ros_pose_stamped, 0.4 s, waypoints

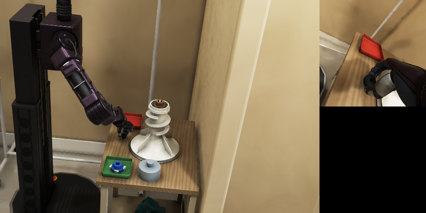R 338 -23 27, 0 1 -100, 44 90 1, 26, tips 12 21 104, 20 59 105, 5 59 104, -9 35 47, -18 34 43. Base. Camera 472 -1764 1208, 2 87 -50, 99 4 10
pose: {position: {x: 0.3380, y: -0.0231, z: 0.0265}, orientation: {x: -0.227, y: -0.974, z: -0.004, w: 0.000}}
gripper: {position: 0.0258}
thumb: {thumb_x: 0.0123, thumb_y: 0.0205, thumb_z: 0.1039}
index: {index_x: 0.0198, index_y: 0.0590, index_z: 0.1049}
middle: {middle_x: 0.0055, middle_y: 0.0587, middle_z: 0.1044}
ring: {ring_x: -0.0087, ring_y: 0.0353, ring_z: 0.0470}
little: {little_x: -0.0182, little_y: 0.0345, little_z: 0.0429}
base: {forward: 0.0000, left: 0.0000, turn_left: 0.000}

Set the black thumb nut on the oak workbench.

pose: {position: {x: 0.3377, y: -0.0232, z: 0.0172}, orientation: {x: -0.228, y: -0.974, z: -0.001, w: -0.002}}
gripper: {position: 0.0243}
thumb: {thumb_x: 0.0121, thumb_y: 0.0194, thumb_z: 0.1040}
index: {index_x: 0.0198, index_y: 0.0602, index_z: 0.1050}
middle: {middle_x: 0.0055, middle_y: 0.0599, middle_z: 0.1045}
ring: {ring_x: -0.0087, ring_y: 0.0345, ring_z: 0.0470}
little: {little_x: -0.0176, little_y: 0.0337, little_z: 0.0435}
